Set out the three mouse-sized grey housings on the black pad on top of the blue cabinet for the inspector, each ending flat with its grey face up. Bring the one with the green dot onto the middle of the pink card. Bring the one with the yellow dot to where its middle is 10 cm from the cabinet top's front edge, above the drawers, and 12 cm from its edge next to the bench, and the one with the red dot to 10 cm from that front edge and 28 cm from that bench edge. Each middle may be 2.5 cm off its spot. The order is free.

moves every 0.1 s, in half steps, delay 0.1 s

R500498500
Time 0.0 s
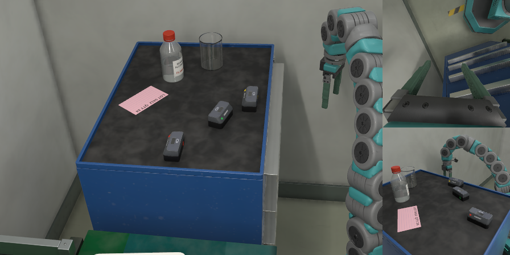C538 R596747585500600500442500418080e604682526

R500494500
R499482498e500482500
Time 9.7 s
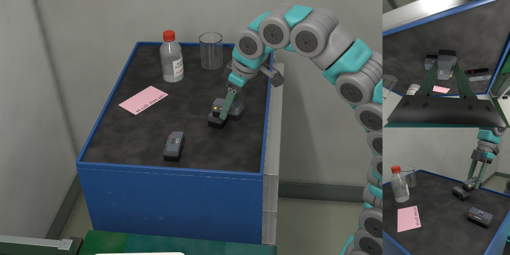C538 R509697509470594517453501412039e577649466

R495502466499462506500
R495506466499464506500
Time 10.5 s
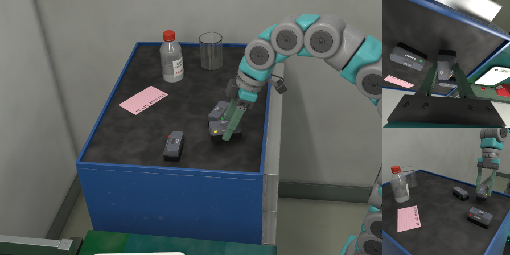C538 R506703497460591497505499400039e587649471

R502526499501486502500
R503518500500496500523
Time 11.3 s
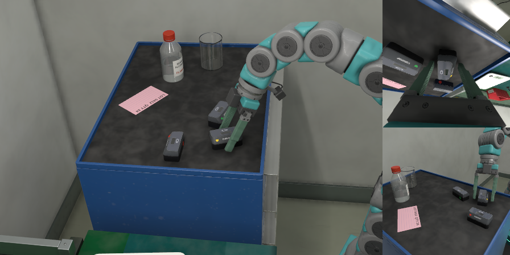C538 R506709496458591493517500401062e590651474

hold
R501478502500500500507
R501456502500498500500
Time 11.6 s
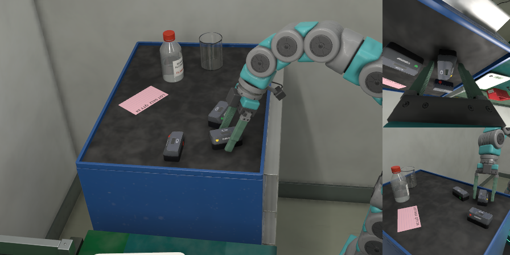C538 R506709496458591493517500401062e590651474

R501450504502488506500
R502454509503476510500
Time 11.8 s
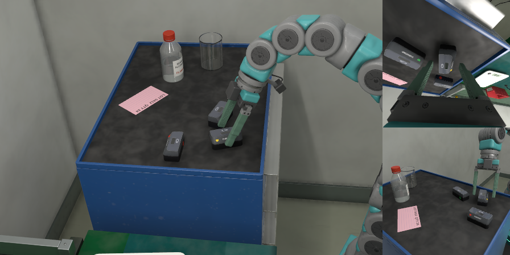C538 R506703496458591493518501402069e589650475

R503458520504468515500
R499466531504466515500
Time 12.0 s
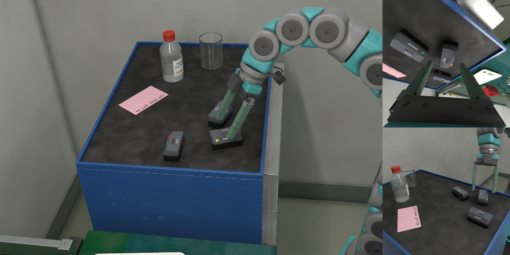C538 R506698497455589489529503404069e590649478

R498480540502466516500
R495488546502466516500
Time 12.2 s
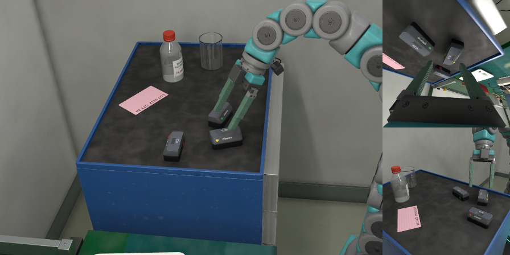C538 R506695500452587486538506408069e592649484

R498494550502466516500
R496500548499464516500
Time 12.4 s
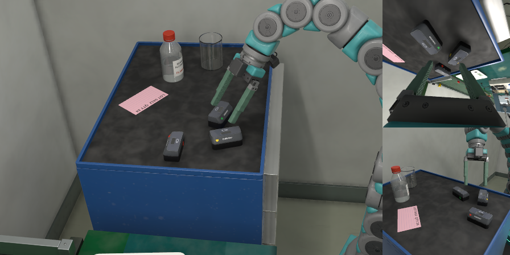C538 R506694506449583478552510415069e593651492

R498504547498464517500
R498504547498466517500
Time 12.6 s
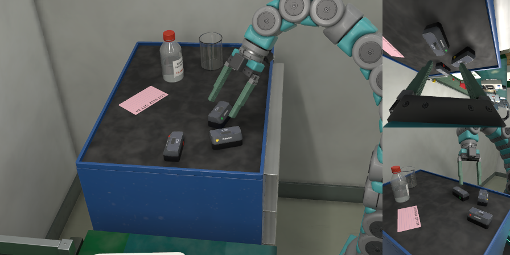C538 R505694512448580470563513424069e592654501

R498506540498470514500
R497510532497474510500
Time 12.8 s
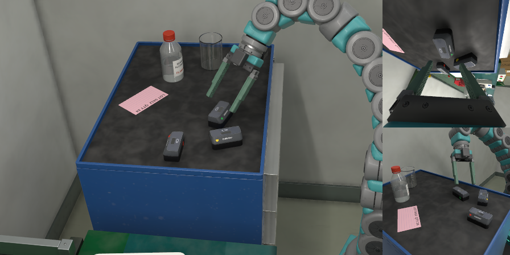C538 R505695517447576463571517432069e591657510

R499504518499484506500
hold
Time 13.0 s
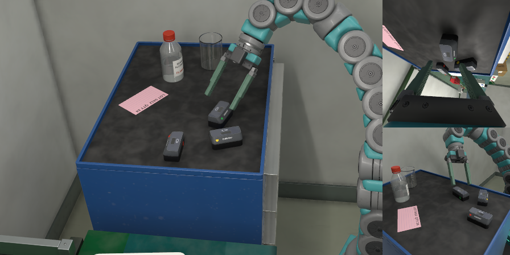C538 R505696520448574457576518438069e588660516

hold
hold
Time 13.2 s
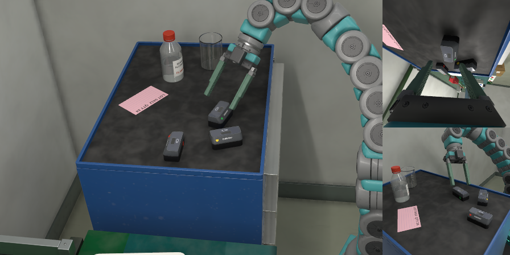C538 R504696520448574457577519439069e587661517

hold
hold
R502520499496500495500
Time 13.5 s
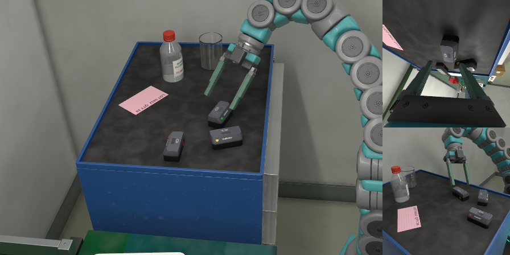C538 R504696520448574457577519439069e587661517

R503542498494502489500
R502548499492502486500
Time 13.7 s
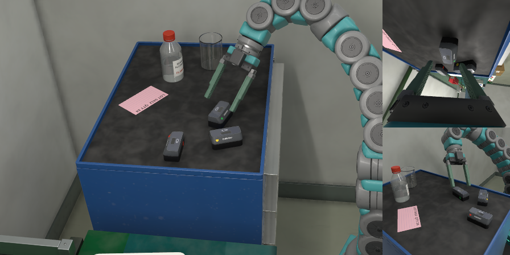C538 R504699520450575456577515439069e587662517

R502544499492500486489
R503534500496500491500
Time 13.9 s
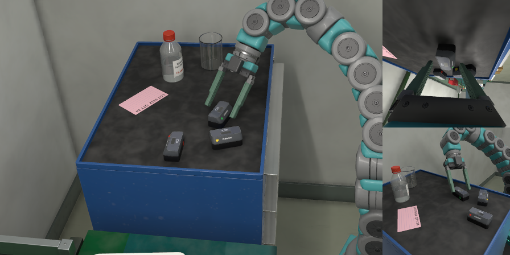C538 R504705520454576454578509438069e586663519

R503518500499500496500
R503506500499500498500
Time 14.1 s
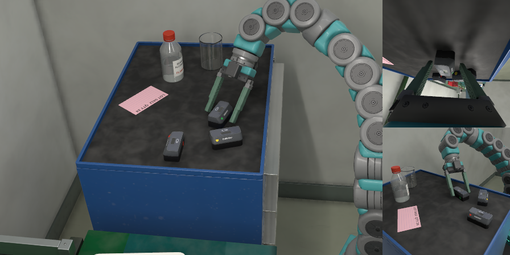C538 R505708520456576453578506438069e584664520

hold
R502498499500500500470
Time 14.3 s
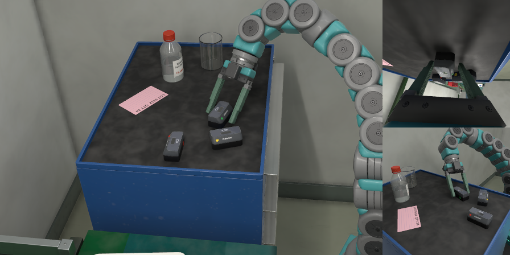C538 R504709520457576452578505438059e584665520

hold
hold
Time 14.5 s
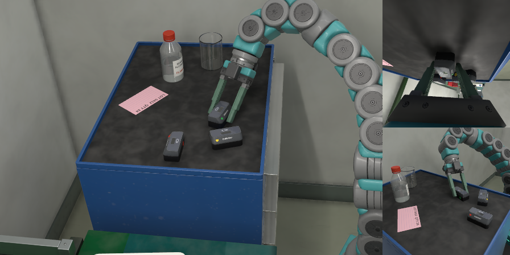C538 R504709520457576452578505438047e584665520

hold
R502492499501500502500
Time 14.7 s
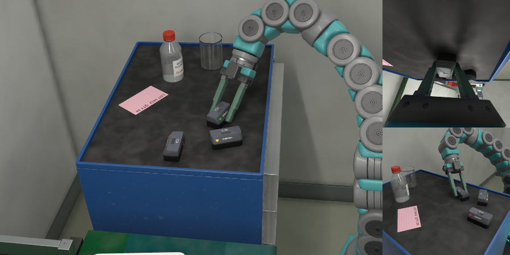C538 R504709520457576452578505438041e584665520

R503482500502500503500
R503474500503500508500
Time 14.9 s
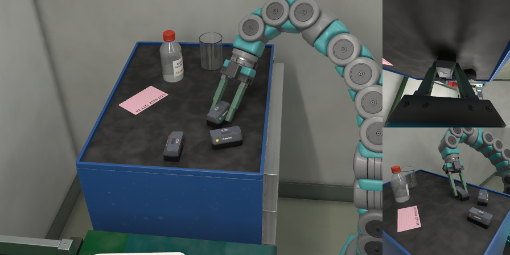C538 R504708520456576453578506438041e584664520

R502470499504500509500
R502474499503500508500
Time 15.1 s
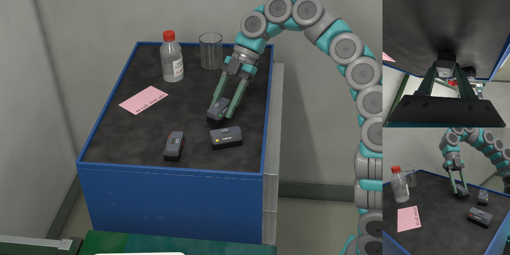C538 R505705520454576454578509438041e585664519

R502488499
R502498499501500502500
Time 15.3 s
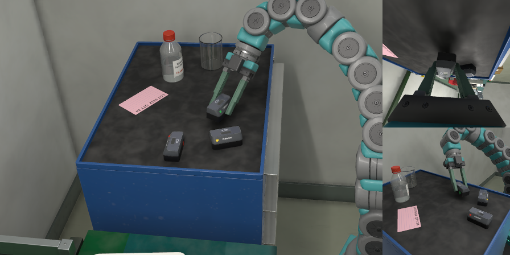C538 R505702520452575455578512438041e586663518

hold
hold
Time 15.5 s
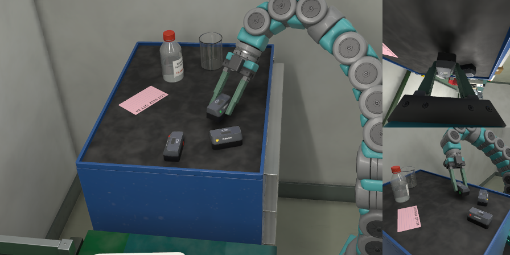C538 R505702520452575455578512438041e586663518

R480498513500510500500
R457498526499520498500
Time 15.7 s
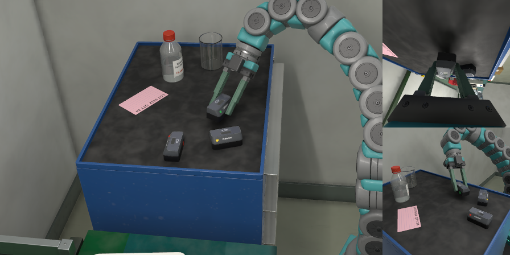C538 R505702520452575455578513438041e586663518

R437500536499530498500
R424498543499536498500
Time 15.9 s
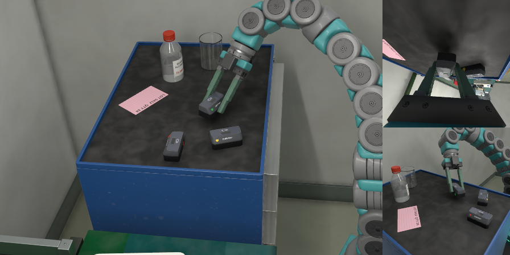C538 R498702524449576460571511431041e583663518

R421498545497538500500
R418498548498540501500
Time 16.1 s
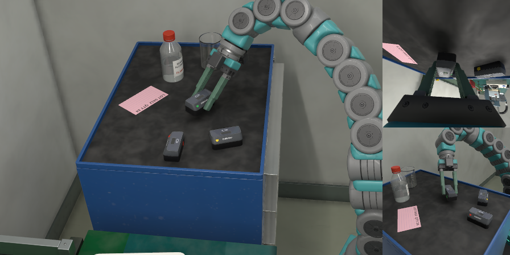C538 R489702529445576466561509421041e577663518

R418496548498540501500
R420496546498540501500
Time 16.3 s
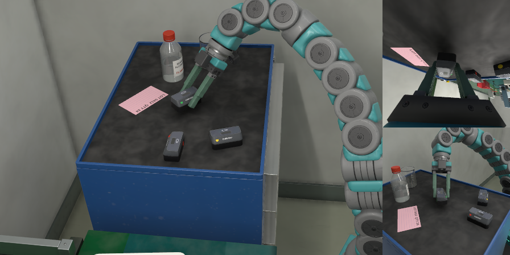C538 R480702534441576474549508413041e571663518

R418498548500540500500
R421498548498540501500
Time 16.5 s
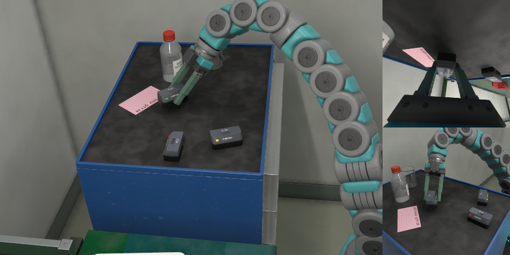C538 R471703539438577482536507407041e563664517

R421500548498540501500
R424506545498538501500
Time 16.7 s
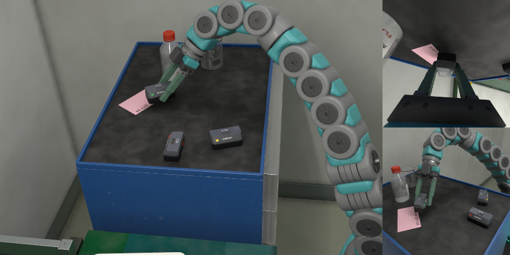C538 R462703544437577491522506403041e555666516

R443512534498528501500
R467524520498518501500
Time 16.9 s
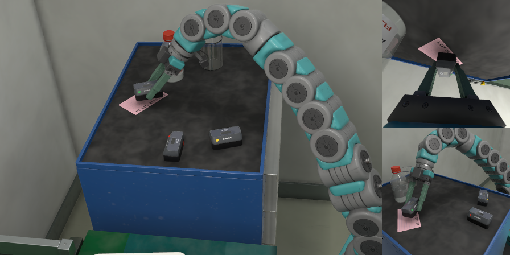C538 R454704549436577499509506401041e547668516

R489522508500510503500
R500514503501504502523
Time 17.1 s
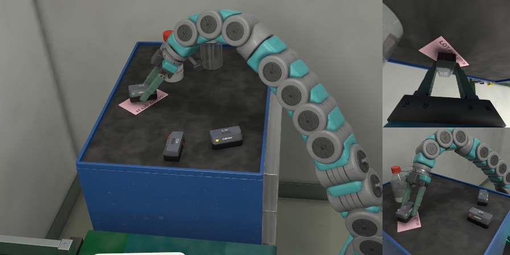C538 R451707551436577501504505400041e543670516

R503504500
hold
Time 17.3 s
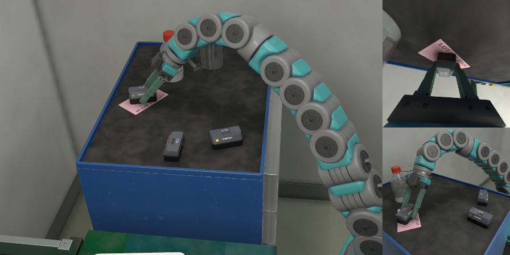C538 R451708551436577502503505400041e544670515

hold
hold
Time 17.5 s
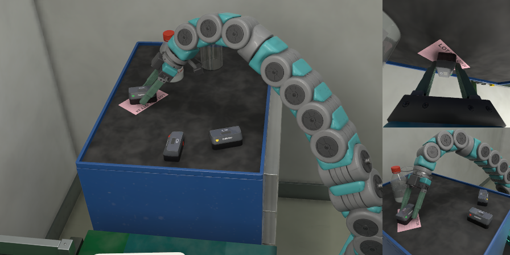C538 R451709551436577502503505400051e545669515

hold
hold
